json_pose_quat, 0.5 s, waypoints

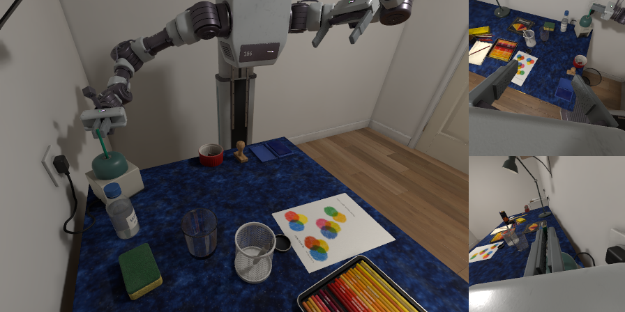R 410 -615 957, 99 -10 3, -10 -100 1, 6. L 478 33 1153, 29 -74 -61, -96 -20 -20, 104. Camera 1014 -504 1242, -76 33 -56, 40 92 0
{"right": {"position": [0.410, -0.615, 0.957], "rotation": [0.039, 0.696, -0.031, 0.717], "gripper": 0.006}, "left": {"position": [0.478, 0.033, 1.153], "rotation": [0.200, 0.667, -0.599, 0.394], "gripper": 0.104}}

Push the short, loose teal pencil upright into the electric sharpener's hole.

{"right": {"position": [0.409, -0.615, 0.918], "rotation": [0.032, 0.706, -0.035, 0.707], "gripper": 0.000}, "left": {"position": [0.480, 0.032, 1.152], "rotation": [0.200, 0.668, -0.599, 0.393]}}
